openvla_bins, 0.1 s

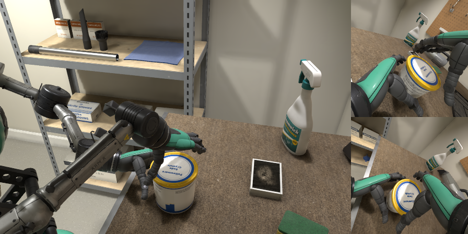R -12 118 717, 0 84 55, 65 -41 64, 96, tips 15 -30 112, 21 125 111, 4 127 111, -13 126 108, -29 119 90. L -17 159 757, 72 61 -32, -65 44 -62, 96, tips 15 31 112, 21 -123 113, 4 -124 114, -13 -125 110, -28 -115 94. Camera 613, -2 -83 -56

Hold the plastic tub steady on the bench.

128 130 129 128 128 128 255 128 128 128 128 127 128 128 128 128 128 128 128 128 128 128 131 130 126 128 128 128 255 128 127 129 128 129 129 128 129 129 128 129 129 128 129 129
